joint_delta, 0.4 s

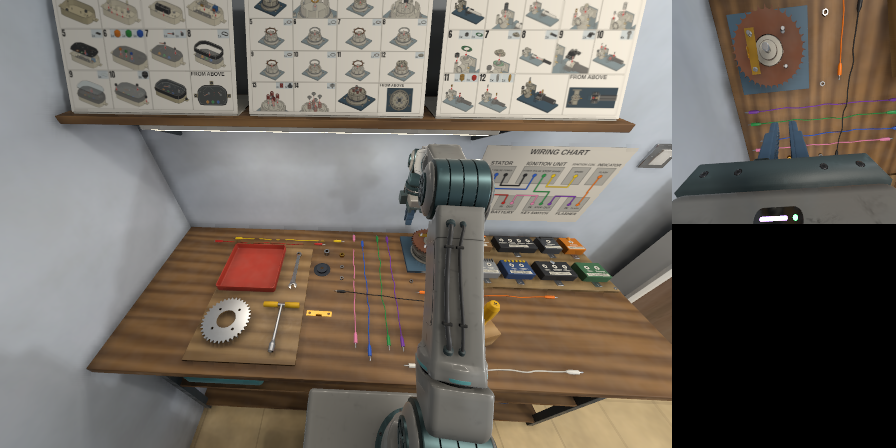R joints 4 43 -5 72 4 65 -98, 673 -77 207, -1 0 -100, -100 2 1, 14. Torso joints 591. Base. Head 2 41. Camera 8 154 760, 75 3 -66, 4 -100 0

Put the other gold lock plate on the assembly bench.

R575617506319500561440500 B500500500
